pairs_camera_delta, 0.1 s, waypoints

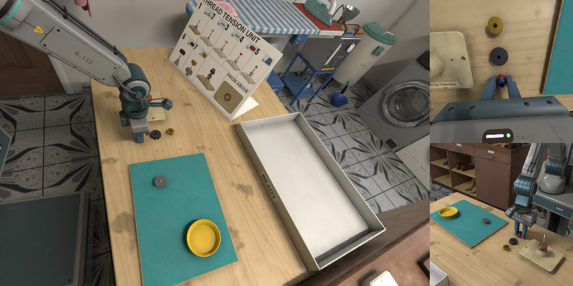R -248 -24 670, -22 55 81, 35 82 -46, 24. Camera 598, 23 -55 -81

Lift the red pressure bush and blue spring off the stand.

position x=+0 y=+0 z=+0 rotation rx=+0.1 ry=+0.0 rz=+0.0 grip=+22
